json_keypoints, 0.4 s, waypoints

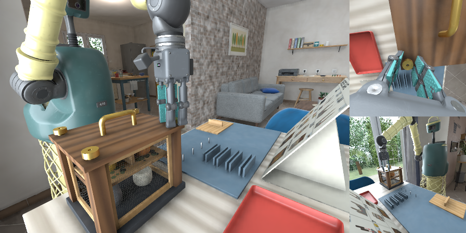R 769 -220 212, 0 -1 -100, -82 57 0, 33. Base. Camera 970 -546 328, -49 82 -29, 86 50 -3
{"arm": {"points": [769.4, -219.0, 332.3, 791.0, -234.9, 212.4, 747.6, -204.9, 212.2]}, "base": [0.0, 0.0, 0.000]}

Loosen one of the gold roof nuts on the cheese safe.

{"arm": {"points": [768.9, -218.5, 332.7, 783.8, -225.2, 212.8, 754.3, -213.3, 212.7]}}
